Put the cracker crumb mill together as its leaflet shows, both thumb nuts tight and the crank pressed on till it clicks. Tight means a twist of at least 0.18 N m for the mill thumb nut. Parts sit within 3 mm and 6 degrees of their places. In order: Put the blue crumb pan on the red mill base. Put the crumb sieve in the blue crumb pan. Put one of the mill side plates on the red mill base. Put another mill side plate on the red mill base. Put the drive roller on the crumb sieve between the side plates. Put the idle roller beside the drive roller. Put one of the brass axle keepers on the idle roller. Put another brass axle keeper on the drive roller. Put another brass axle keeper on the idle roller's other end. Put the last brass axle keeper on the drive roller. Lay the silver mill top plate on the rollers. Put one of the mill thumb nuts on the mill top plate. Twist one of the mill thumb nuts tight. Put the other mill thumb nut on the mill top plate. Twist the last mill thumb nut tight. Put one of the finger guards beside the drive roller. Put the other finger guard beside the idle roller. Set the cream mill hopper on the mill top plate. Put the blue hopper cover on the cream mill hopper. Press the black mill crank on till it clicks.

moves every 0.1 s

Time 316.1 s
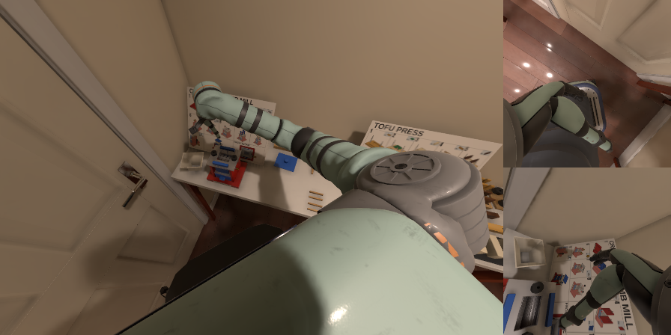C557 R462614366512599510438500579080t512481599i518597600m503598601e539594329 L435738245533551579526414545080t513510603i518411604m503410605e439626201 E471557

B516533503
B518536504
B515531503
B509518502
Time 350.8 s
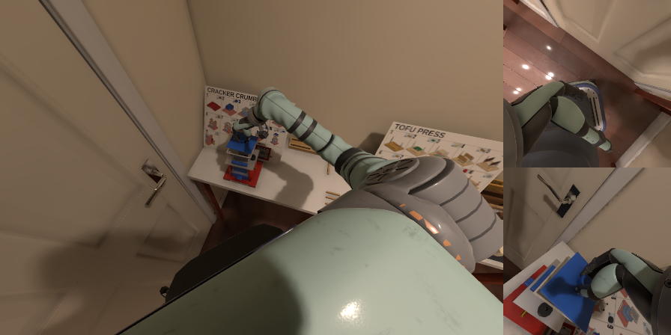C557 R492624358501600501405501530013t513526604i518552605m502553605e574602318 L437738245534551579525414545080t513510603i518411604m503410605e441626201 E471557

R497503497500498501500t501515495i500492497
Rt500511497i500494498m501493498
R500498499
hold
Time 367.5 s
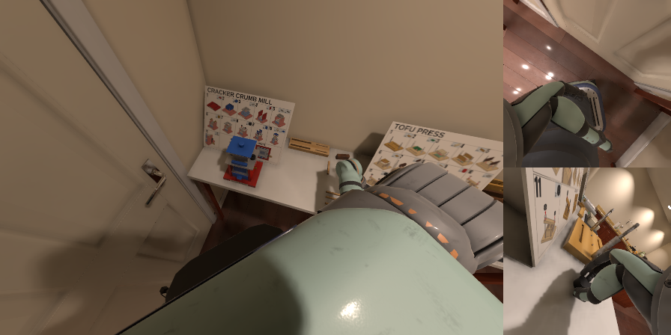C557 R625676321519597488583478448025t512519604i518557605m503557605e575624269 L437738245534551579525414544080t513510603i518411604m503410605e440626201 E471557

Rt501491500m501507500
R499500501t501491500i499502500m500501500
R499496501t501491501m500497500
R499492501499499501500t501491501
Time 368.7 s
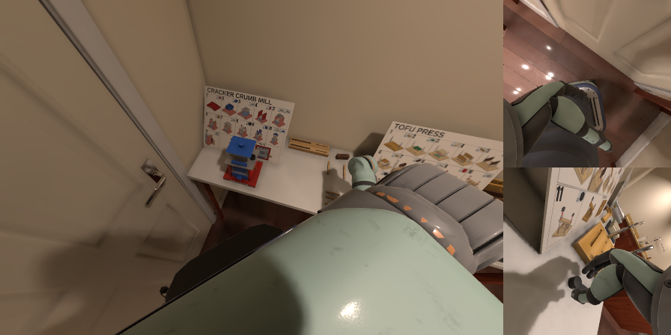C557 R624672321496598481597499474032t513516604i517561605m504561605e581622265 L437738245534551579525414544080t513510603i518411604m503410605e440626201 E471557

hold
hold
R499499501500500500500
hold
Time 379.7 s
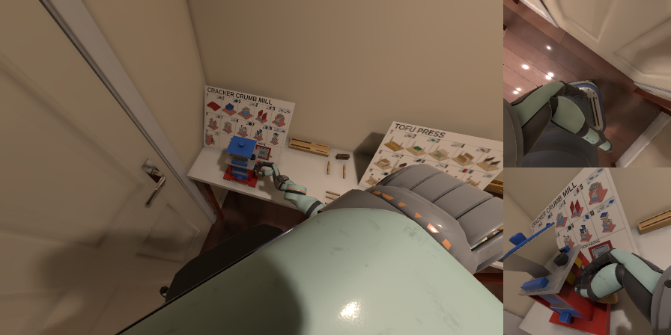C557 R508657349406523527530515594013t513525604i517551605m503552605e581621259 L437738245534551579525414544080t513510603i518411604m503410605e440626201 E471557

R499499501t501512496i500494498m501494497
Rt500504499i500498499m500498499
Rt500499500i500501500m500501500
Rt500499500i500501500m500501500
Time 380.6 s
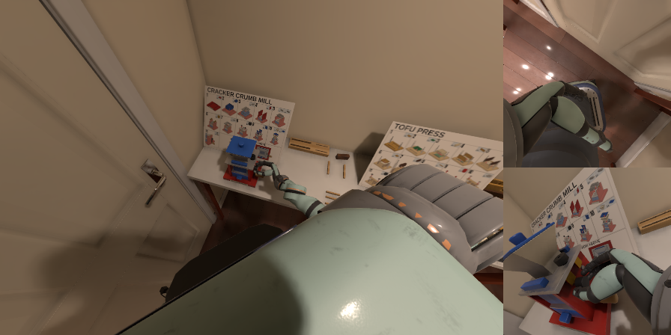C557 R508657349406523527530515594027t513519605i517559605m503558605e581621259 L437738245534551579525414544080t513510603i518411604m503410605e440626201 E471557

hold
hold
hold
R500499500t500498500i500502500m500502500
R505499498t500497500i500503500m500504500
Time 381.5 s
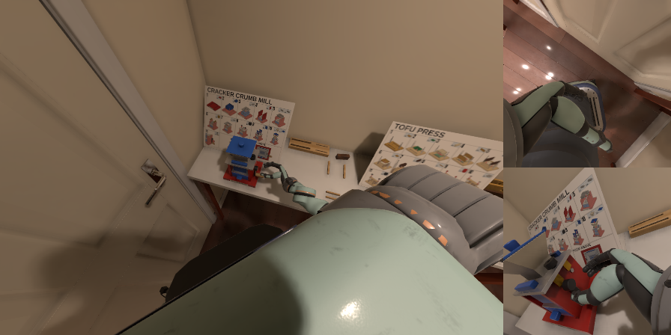C557 R517656346407524527530515594041t512513605i517566605m503567605e587618256 L437738245534551579525414544080t513510603i518411604m503410605e440626201 E471557

R529488489t500489500i500511500m500511500
R530478487
R530471485
R528470485
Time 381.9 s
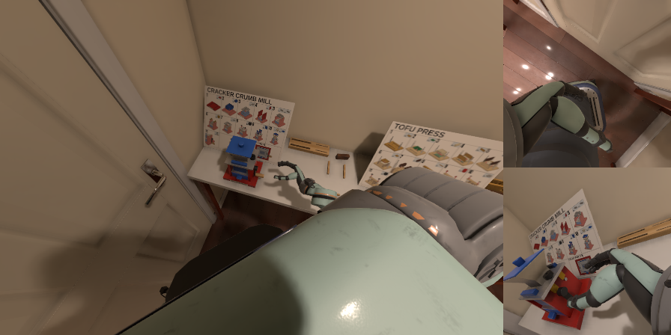C557 R531647340407524527531515594061t512503605i517576605m503577605e599609250 L437738245534551579525414544080t513510603i518411604m503410605e440626201 E471557

R524473487
R516480492
R509488495
R504495498
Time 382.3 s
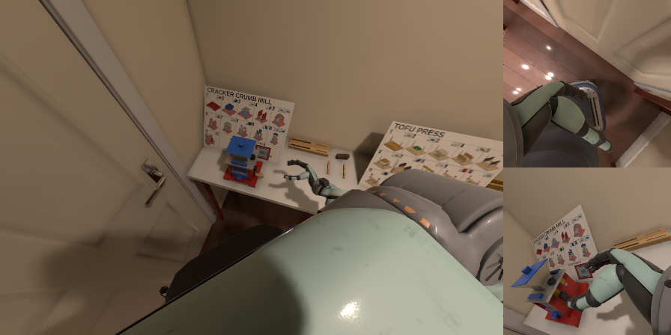C557 R538640336407524526530515594061t512502605i517576605m503577605e607601245 L437738245534551579525414544080t513510603i518411604m503410605e440626201 E471557

hold
R499499501
hold
hold
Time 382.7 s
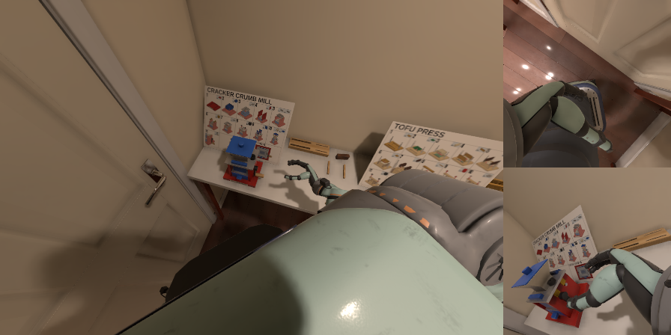C557 R538640336406523527530515594061t512502605i517576605m503577605e607601245 L437738245534551579525414544080t513510603i518411604m503410605e440626201 E471557

hold
hold
hold
hold
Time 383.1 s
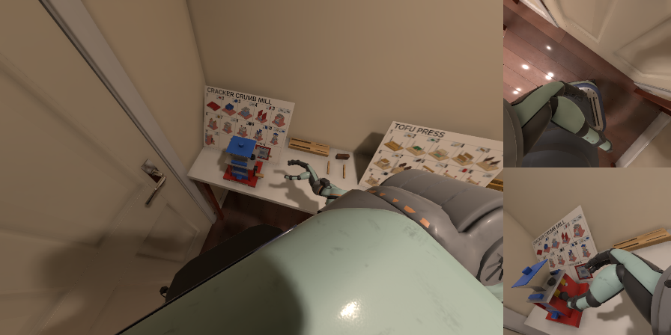C557 R538640336406523527530515594061t512502605i517576605m503577605e607601245 L437738245534551579525414544080t513510603i518411604m503410605e440626201 E471557

done
